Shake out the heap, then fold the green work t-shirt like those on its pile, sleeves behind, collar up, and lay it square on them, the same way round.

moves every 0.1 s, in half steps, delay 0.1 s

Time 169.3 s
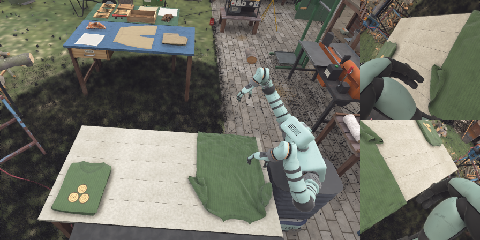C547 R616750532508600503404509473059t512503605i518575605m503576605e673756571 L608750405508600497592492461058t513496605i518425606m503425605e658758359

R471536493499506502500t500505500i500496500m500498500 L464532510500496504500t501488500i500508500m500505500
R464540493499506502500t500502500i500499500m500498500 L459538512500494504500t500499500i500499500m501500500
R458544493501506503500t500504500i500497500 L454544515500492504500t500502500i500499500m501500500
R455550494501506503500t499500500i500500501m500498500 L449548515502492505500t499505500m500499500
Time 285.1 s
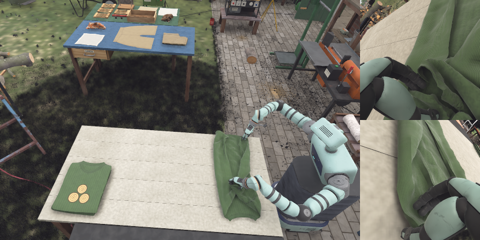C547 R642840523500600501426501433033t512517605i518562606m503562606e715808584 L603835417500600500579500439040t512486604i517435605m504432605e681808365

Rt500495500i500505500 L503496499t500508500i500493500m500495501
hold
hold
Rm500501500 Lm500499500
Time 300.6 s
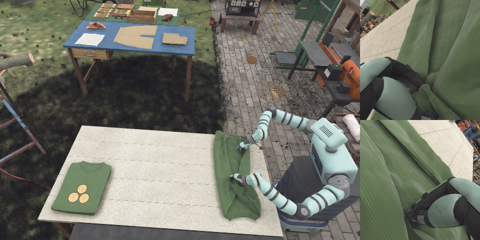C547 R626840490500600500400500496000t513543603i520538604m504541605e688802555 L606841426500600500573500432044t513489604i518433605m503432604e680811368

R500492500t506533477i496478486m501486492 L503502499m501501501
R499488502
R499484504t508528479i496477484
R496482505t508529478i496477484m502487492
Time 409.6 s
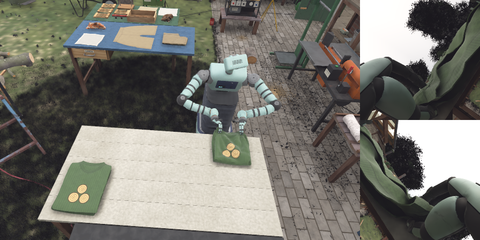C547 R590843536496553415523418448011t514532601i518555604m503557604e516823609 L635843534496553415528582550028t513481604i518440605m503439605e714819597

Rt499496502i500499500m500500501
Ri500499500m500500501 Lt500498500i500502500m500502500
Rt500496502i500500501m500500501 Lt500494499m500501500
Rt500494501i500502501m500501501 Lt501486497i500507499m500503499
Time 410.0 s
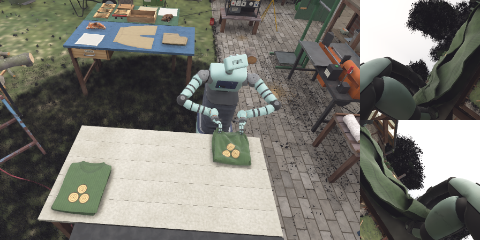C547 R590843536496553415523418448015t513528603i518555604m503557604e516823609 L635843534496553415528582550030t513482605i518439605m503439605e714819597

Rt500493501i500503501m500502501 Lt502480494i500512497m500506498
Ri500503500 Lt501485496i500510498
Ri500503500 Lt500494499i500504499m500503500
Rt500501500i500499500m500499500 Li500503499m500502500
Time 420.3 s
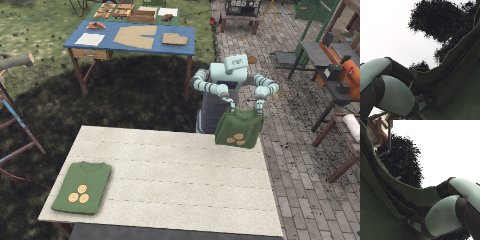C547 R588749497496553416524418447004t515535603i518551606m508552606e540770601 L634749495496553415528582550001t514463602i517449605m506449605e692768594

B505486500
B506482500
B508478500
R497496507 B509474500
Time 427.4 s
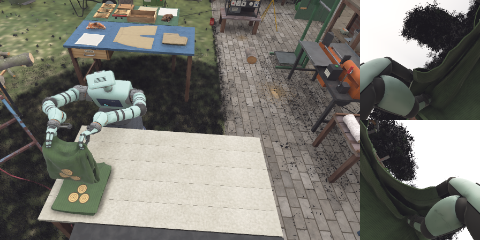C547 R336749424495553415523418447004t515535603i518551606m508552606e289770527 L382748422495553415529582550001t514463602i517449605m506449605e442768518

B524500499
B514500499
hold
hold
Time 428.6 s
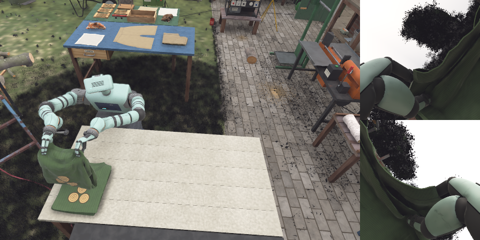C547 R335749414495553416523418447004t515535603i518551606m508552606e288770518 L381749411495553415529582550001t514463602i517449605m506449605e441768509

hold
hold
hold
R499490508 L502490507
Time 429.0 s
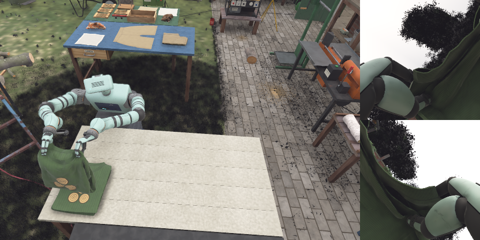C547 R335750413495554416523418447004t515535603i518551606m508552606e288770518 L380749410495553416529582550001t514463602i517449605m506449605e441768509

R500490506e507508494 L502490507e493508495
Re508516490 Le492516493
R501498503e509522488 Le489524489
Re509528486 L499496502e488528487
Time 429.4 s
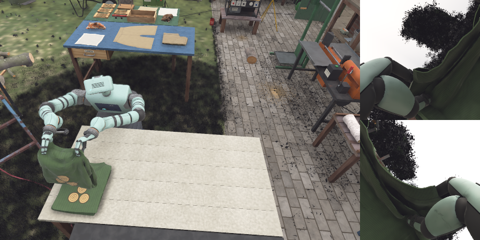C547 R335749414495554416523418447004t515535603i518551606m508552606e288771517 L381749411495553416529582550001t514463602i517449605m506449605e441769508

Re509528486 Le488528487
Re511524489 Le487526489
Re512532485 L501492509e486532486
R500496504e513532483 L500496504e484534485
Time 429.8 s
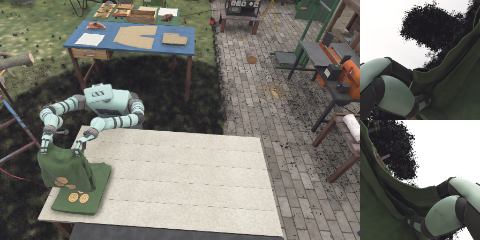C547 R335749414495554416523418447004t515535603i518551606m508552606e289776515 L380749411495554416529582550001t514463602i517449605m506449605e439774506

R499498502e514526486 L501498503e485528488
R500500504e511522489 L501498503e486522491
R500496504e509514493 L500496504e490514492
L499492508
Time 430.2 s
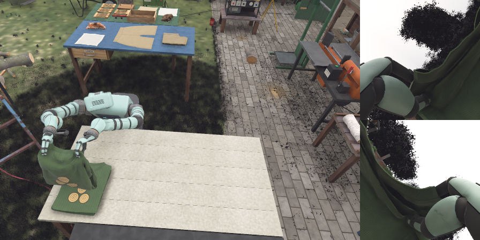C547 R335750413495554416523419447004t515535603i518551606m508552606e291782513 L381749410495554416529582550001t514463602i517449605m506449605e438780504

R500496506
hold
hold
hold
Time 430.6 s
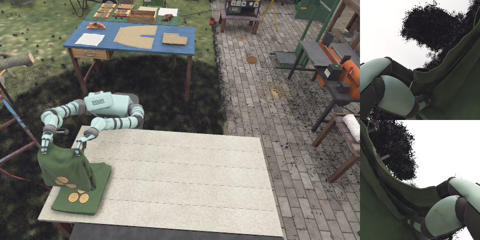C547 R335749414495553416523418447004t515535603i518551606m508552606e291782513 L381749411495553415529582550001t514463602i517449605m506449605e438780504

hold
hold
hold
hold
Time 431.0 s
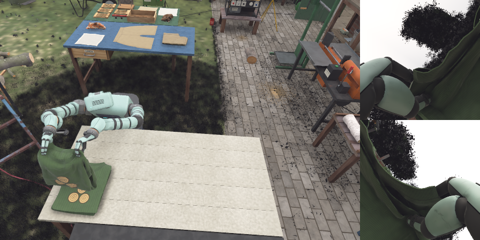C547 R335749413495553416523418447004t515535603i518551606m508552606e291782513 L381749411495553415529582550001t514463602i517449605m506449605e437780504

hold
hold
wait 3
R500498500 L501498498
R501498496497500501500 L500500494497500501500
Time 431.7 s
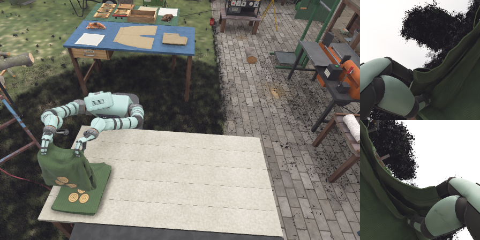C547 R335749413495553416523418447004t515535603i518551606m508552606e291782513 L380749411495553416529582550001t514463602i517449605m506449605e437780504

R501500492 L500500489496500500500
R500500489496500500500 L500500487
R500500489494502500500 L501500485496502500500
R502502488 L502502484494502500500
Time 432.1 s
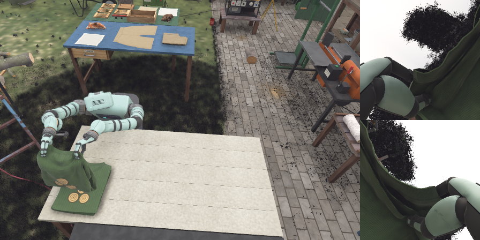C547 R335750410494551414523417449004t515535603i518551606m508552606e292783512 L380749407494551414529583548001t514463602i517449605m506449605e436781503

R502502484496500500500 L502504484494500500500
R500504483494500500500 L501506481496500500500
R500506483494502500500 L500506478496502500500
R501508481493502502500 L501506479494502500500
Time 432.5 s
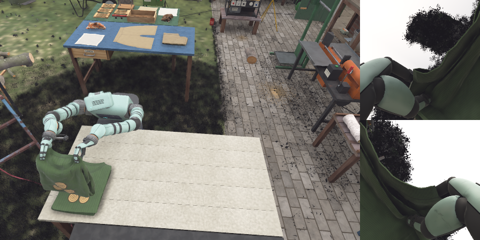C547 R335751406494548413522415452004t515535602i518551606m508552606e295784510 L381751402494548413529585545001t514463602i517449605m506449605e434783502

R503506482493502502500 L501508479491500501500
R503508482494502500500 L501510479493500502500
R501510481492502499500 L501510481494502500500
R500510483491500501500 L501510481494502500500
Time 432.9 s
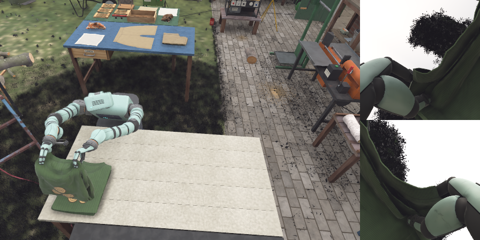C547 R335753401492545411522414455004t515535602i518551606m508552606e299786508 L381753397493544411529587541001t514463602i517449605m506449605e431786500

R498510482493500502500t504533479 L501512481493500502500
R500510483494502500500 L500512483491500501500
R501512485494502500500 L502512484491500501500
R500514487493500502500 L501516485493500502500
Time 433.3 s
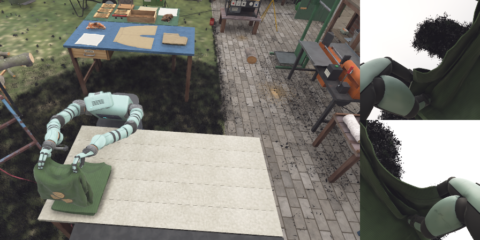C547 R335756395491540409522411459004t514535602i518552606m508552606e303789506 L381756391492539408529589535001t514463602i517449605m506449605e427789498

R498516489493500502500 L500516487494500500500
R500516489494500500500 L500516489494500500500
R499514491494500500500 L499516491496500500500
R498514493494500500500m496483491 L500514494496500500500
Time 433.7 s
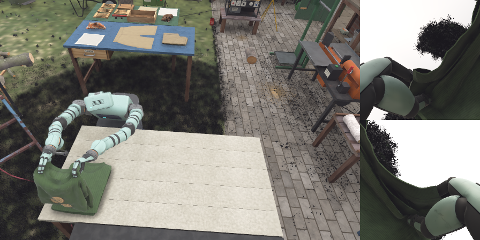C547 R335760391491535407523410463004t514535602i518552606m508552606e307792505 L381760387492535407529590531001t514463602i517449605m506449605e424792497

R500514496494500500500 L500514496496500500500
R499512497496500500500i498471484m498482491 L501514496496500500500m498515493
R500510500496500500500 L500510500496500500500
R499506502 L501506503
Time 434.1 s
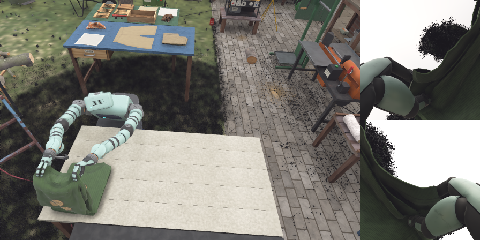C547 R335763389491532406523409467004t513536602i518552606m503552606e309795504 L381763384491532406529591529001t514463602i517449605m504449605e421795495

R500502504 L502504505i499527486
R499498508499500502500
hold
hold
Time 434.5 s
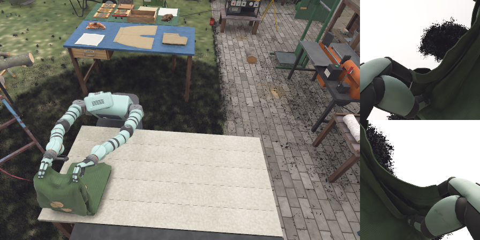C547 R335764388491531405523408467004t514535602i518552606m507552606e311796503 L381765383492532406529592528001t514463602i518449605m503449605e420797495

hold
hold
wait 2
R498496510
R498496512 L502494511
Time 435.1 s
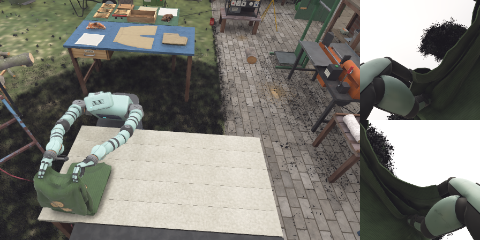C547 R335764388491531406523408467004t515536602i518552606m507552606e310796503 L381765383492532405529592528001t514463602i518449605m503450605e420797495

R498496512 L501494513
hold
hold
hold
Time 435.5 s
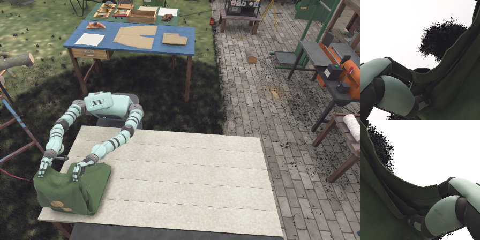C547 R335764388491531406523408467004t515536602i518552606m507552606e309796503 L381764384492532405529592528001t514463602i518449605m503450605e421797495

hold
hold
hold
hold
hold
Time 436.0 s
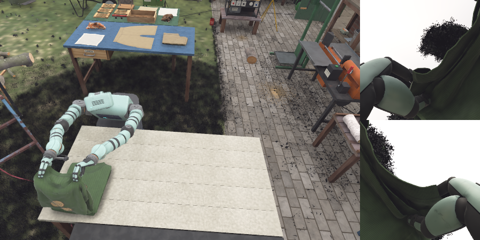C547 R335764388491531406523408467004t515536602i518552606m507552606e309796503 L381764384492532405529592528001t514463602i518449605m503450605e421797495

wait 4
R498502510 L502504507
R498506510 L502508507
R501510509 L501512509
R501512509 L503512510
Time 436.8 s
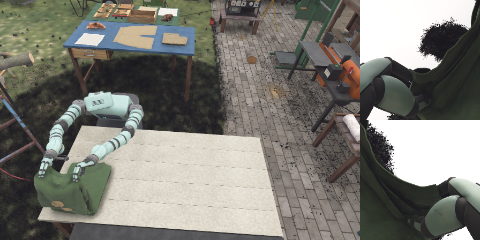C547 R335765389491531405523408467004t515536602i518552606m507552606e307797503 L381765384492532405529592528001t514463602i518449605m503450605e422798495

R500514511501498498500 L505512510
R500514513 L502514511
R500514513 L501514513502500501500
R501512513502500501500 L503514514
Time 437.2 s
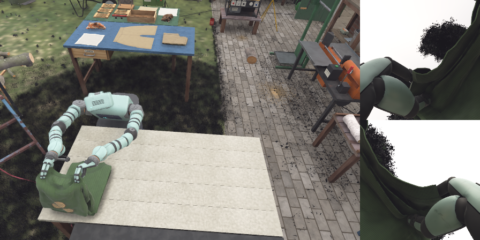C547 R335769390492532406523408467004t515536602i518552606m507552606e303800502 L381769385492532406529591528001t514463602i518449605m503450605e427801493

R502514518504500500500 L504514519504502501500e520508499
R502514522 L504514523504502500500
R502512529503500499500e477508500 L503512527504500500500
R500514528504500500500 L503514527504500500500
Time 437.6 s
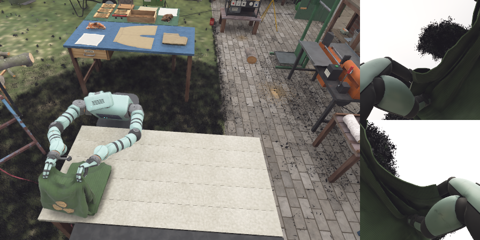C547 R336773393492534406522409465004t515535602i518552606m507552606e298802503 L382773389491534407529591531001t514463602i518449605m503450605e433803493

R502514529504500500500 L502514529504500500500
R504514529504500500500 L504514529504500500500
R503514531506500500500 L504514529504500500500
R501514530 L503512531504500500500
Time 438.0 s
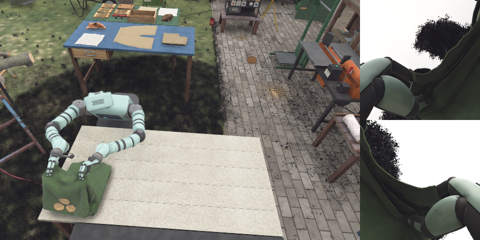C547 R337777399492538408522410461004t515535602i518552606m507552606e291804504 L382777394491538408529590534001t514463602i518449605m503450605e440806494

R501514530504500500500 L502512533504500500500
R502514533506500500500 L502514533507500498500
R504512534506500500500t504533478 L504514534507500498500
R502512535504500500500i498471484e481504506 L504514534506500500500
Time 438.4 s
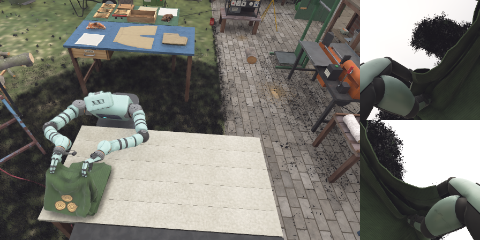C547 R337781405492542409522412458004t515535603i518552606m507552606e285806505 L383781401492542410530588538001t514463602i518449605m503450605e447808495

R502516535505500498500 L502514533506500500500e518504504
R502516533507500498500 L502514533504500500500e519500507
R502516533506500500500 L502514533504500500500
R504518534506500500500 L504518534507500498500
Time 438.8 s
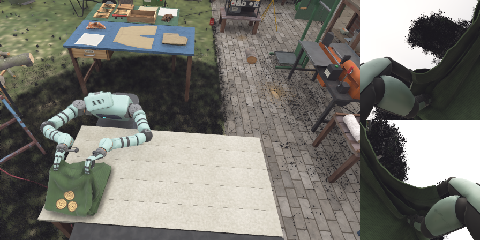C547 R338785412492545411521414454004t515535603i518551606m507552606e280806507 L384785408492545411530586541001t514463602i518449605m503450605e452808497

R502522533506500500500 L502522533507500498500t505468479
R501520530506500500500 L503522531506500500500
R503522531506500500500 L501522530506500500500
R503522531504500500500 L501522530506500500500
